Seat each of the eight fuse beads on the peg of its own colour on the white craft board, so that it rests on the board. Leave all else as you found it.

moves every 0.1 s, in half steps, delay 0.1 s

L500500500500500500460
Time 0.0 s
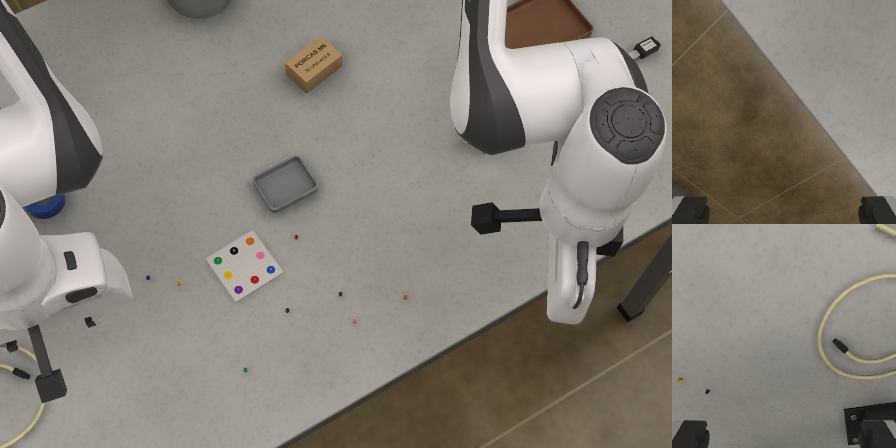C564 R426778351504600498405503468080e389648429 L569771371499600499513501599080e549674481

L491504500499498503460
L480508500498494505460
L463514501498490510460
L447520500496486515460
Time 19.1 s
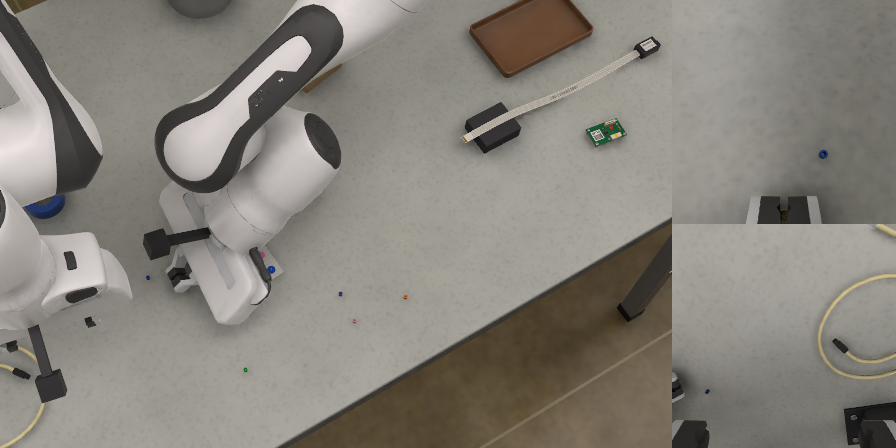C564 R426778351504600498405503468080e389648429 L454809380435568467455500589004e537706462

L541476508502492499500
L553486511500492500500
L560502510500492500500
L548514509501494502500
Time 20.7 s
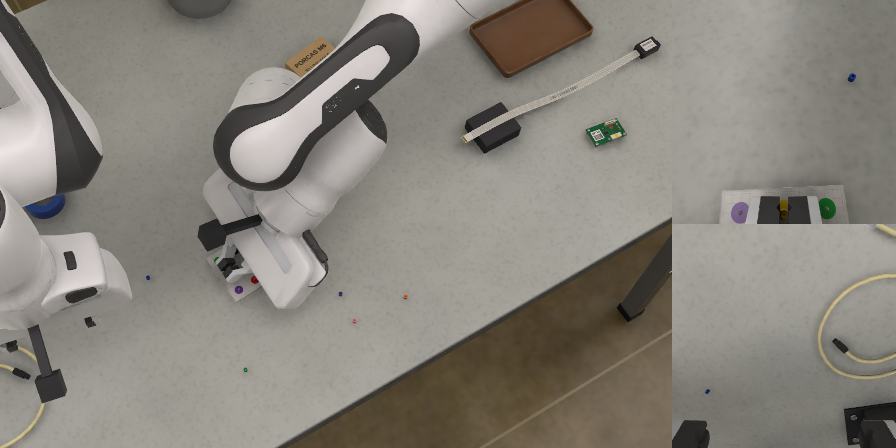C564 R426778351504600498405503468080e389648429 L470809383438569461447500585004e555710462

L500506500
L500506500
hold
hold
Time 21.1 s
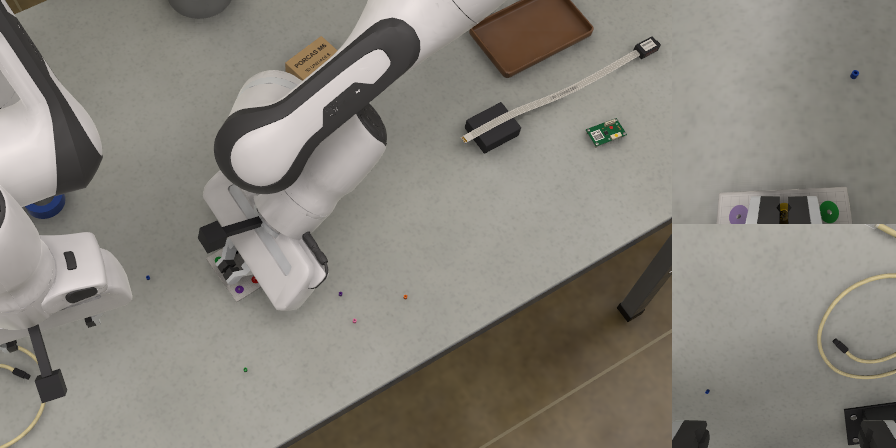C564 R426778351504600498405503468080e389648429 L470810383438569461447500585004e555711462

hold
hold
hold
hold
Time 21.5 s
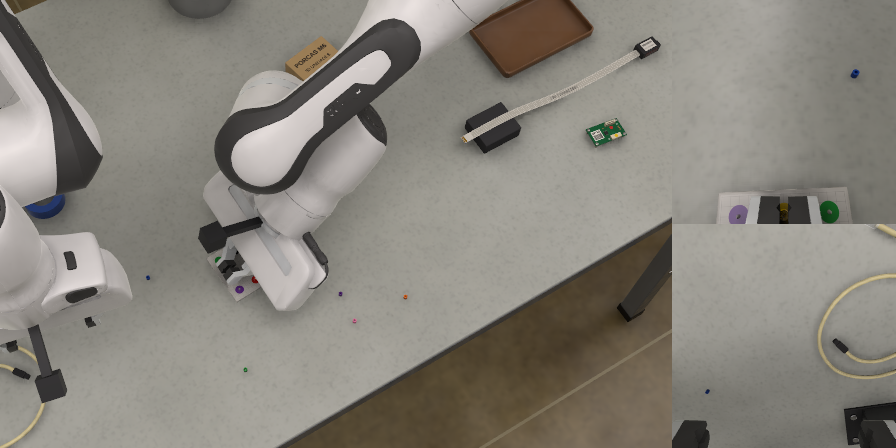C564 R426778351504600498405503468080e389648429 L470810383438569461447500585004e555711462

hold
L498500501500500500510
L498500501500500500508
hold
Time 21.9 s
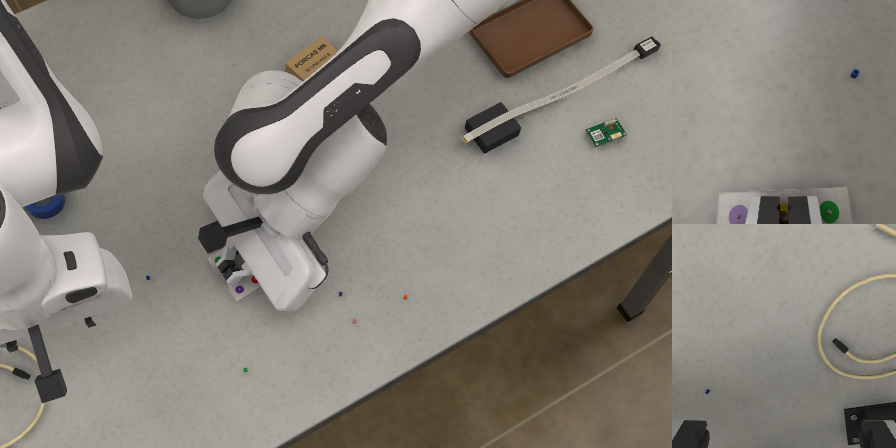C564 R426778351504600498405503468080e389648429 L470810383438569461447500585004e555711462

hold
hold
hold
L502492499
L498484501
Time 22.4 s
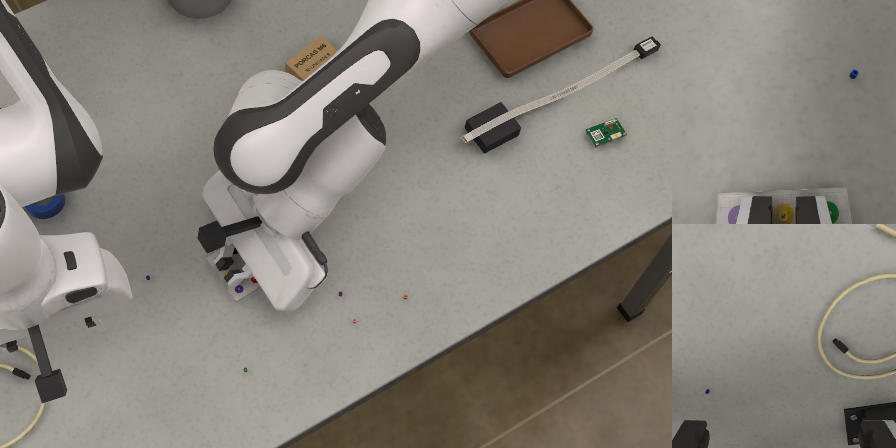C564 R426778351504600498405503468080e389648429 L470811383438569461447500585012e555711462

L485474500500504500500
L465474501500508500500
L445476499499510498500
L433488502501512497500
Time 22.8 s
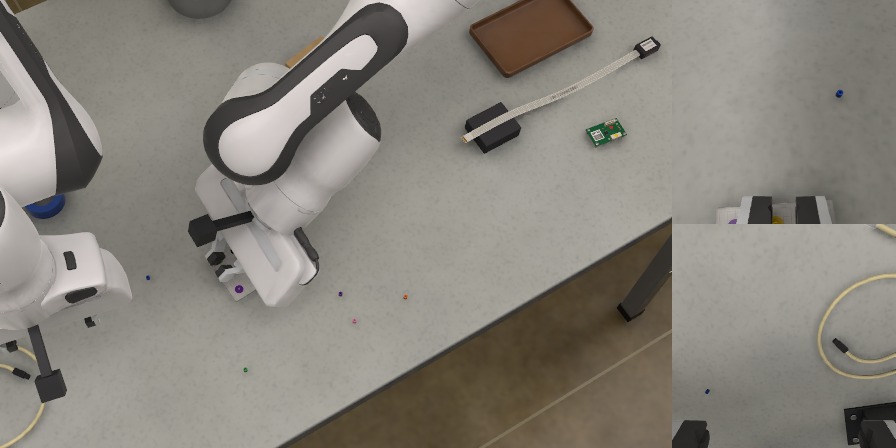C564 R426778351504600498405503468080e389648429 L466806383437568463449500586012e550705463

L426496501500514500500
L432508500500512500500
L450516501499508498500
L468516502497506499500
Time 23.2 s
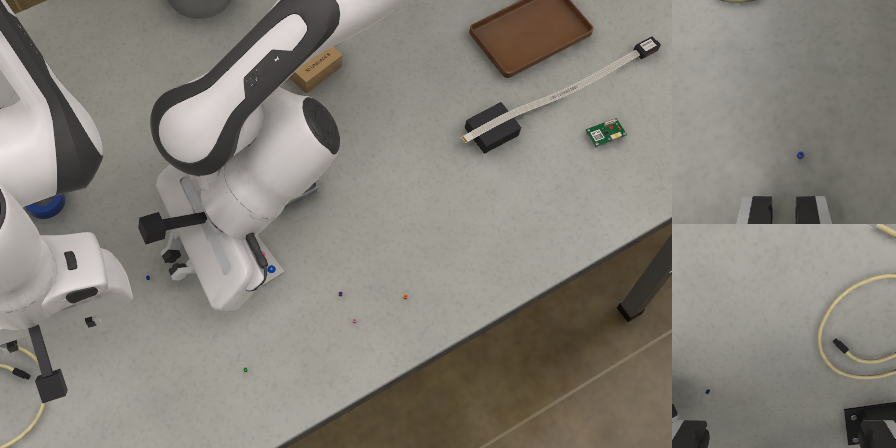C564 R426778351504600498405503468080e389648429 L452805383434569470458499591012e535701463

L488516499
L497510499500500500500
hold
hold
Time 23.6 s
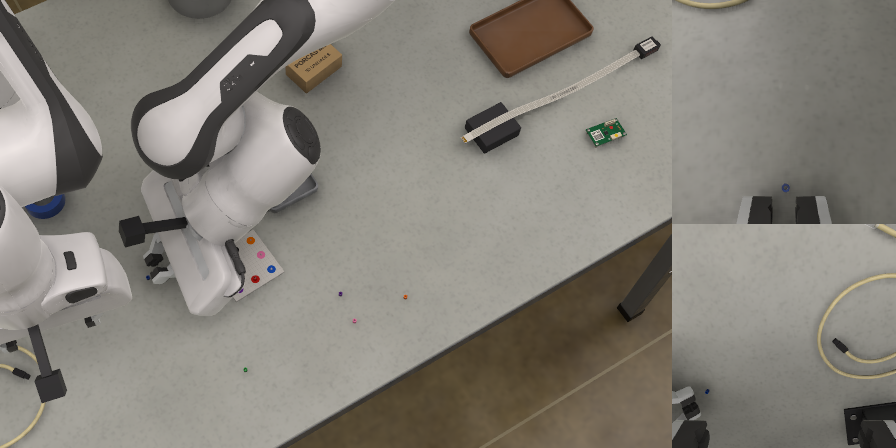C564 R426778351504600498405503468080e389648429 L447808383434569471460500592012e531704462

hold
L490504498
L482508495
L482510495
L490510493
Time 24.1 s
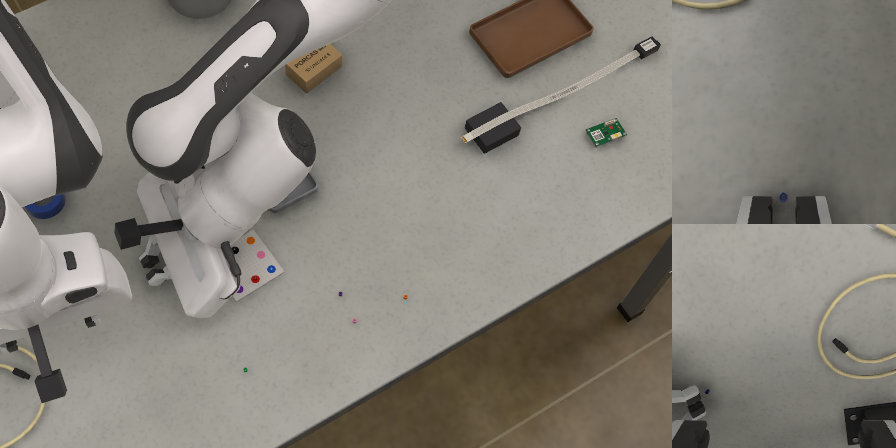C564 R426778351504600498405503468080e389648429 L445809383434569471460500592012e529705462

L495510498
L498508501
L502504499
hold
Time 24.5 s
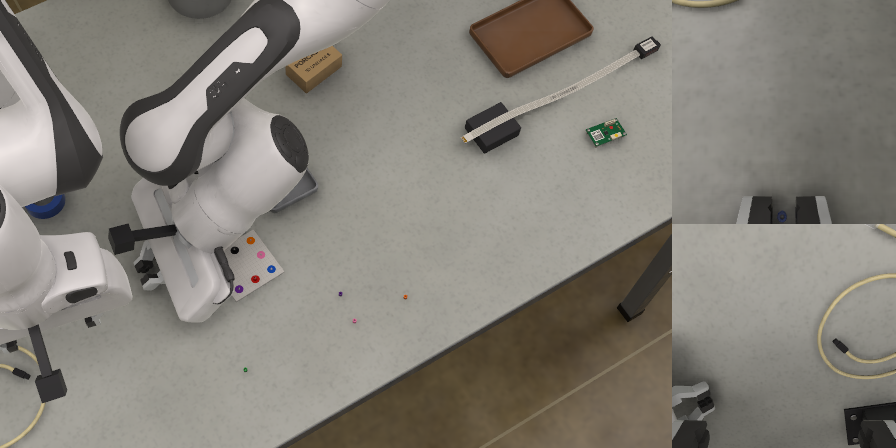C564 R426778351504600498405503468080e389648429 L444811382434569471460500592012e528707462

hold
L500500500500500500497
L500500500500500500497
L500500500500500500497
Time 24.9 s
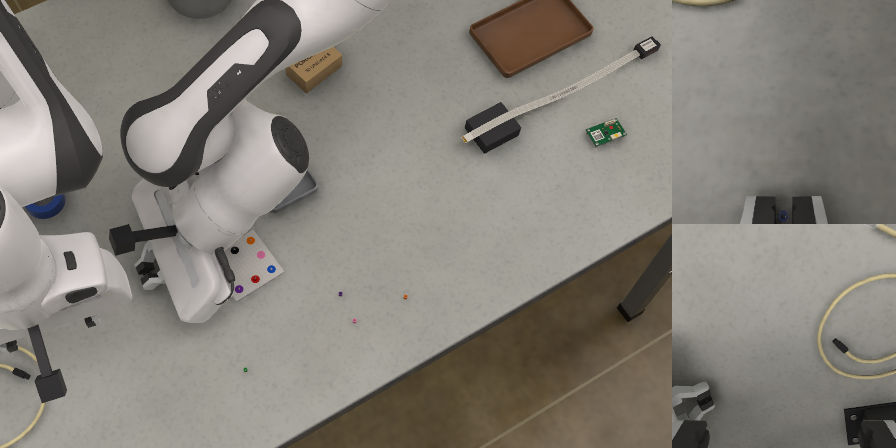C564 R426778351504600498405503468080e389648429 L444811382434569471460500592008e528708462

hold
L500500500500500500497
hold
hold
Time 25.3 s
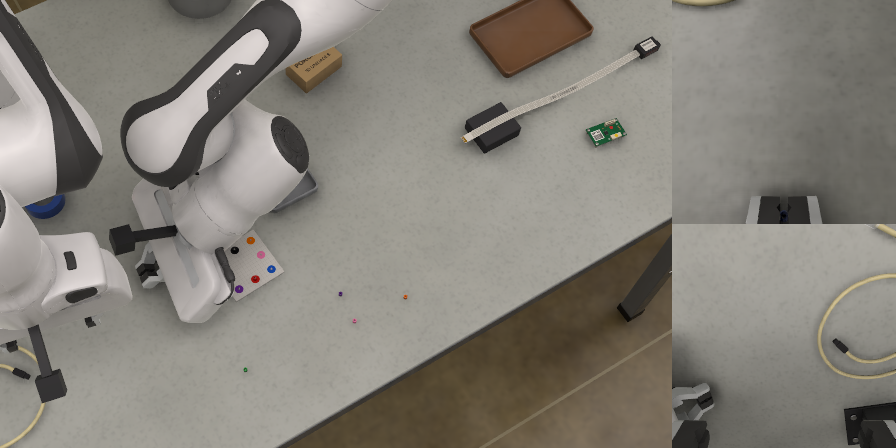C564 R426778351504600498405503468080e389648429 L444811382434569471460500592004e528708462

L500500500500500500505
hold
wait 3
L500492500
L504482500
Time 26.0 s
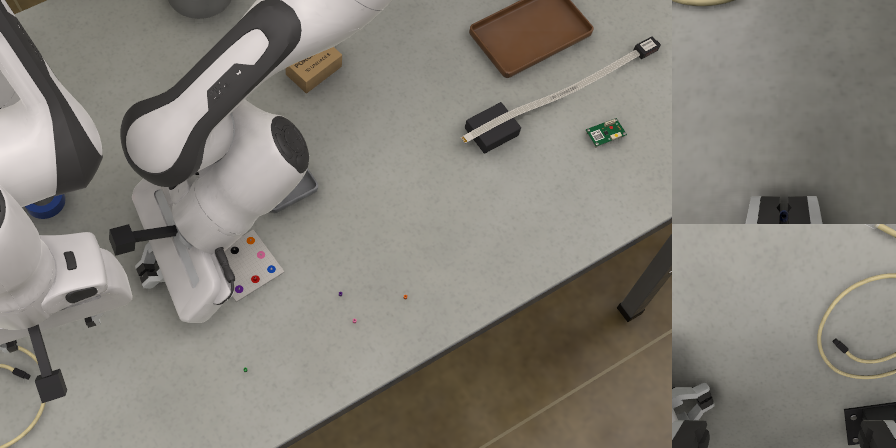C564 R426778351504600498405503468080e389648429 L444811382434569471460500592004e528708462

L524474500500498500500
L547472503500494500500
L575474505500492500500
L594484508501492502500
